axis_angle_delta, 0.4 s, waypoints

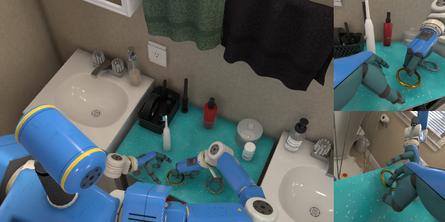R 398 -224 784, -8 13 -99, -26 96 15, 0, tips 18 36 105, 20 55 107, 6 45 63. L 393 -147 799, -6 -70 -71, -100 8 0, 59, tips 15 3 125, 15 -97 126, 6 -44 75. Camera -207 -388 2207, 52 19 -83, 33 -95 -1

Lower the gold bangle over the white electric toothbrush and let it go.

right position: 0.0 0.0 0.0; thumb: 0.1 0.6 -0.3; index: 0.0 -0.7 -0.4; middle: 0.0 0.0 0.0
left position: -0.6 -4.5 -0.3; rotation: -0.17 0.79 -0.60 0.7; thumb: 0.0 0.0 0.0; index: 0.0 0.0 0.0; middle: 0.0 0.0 0.0
